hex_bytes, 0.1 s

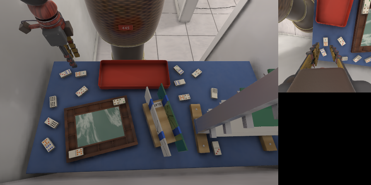R -250 499 373, 0 100 0, 22 0 -98, 40. Base. Camera 1374, 3 91 41, 100 -4 0

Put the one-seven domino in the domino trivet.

7FB801872800800800B2C800800800
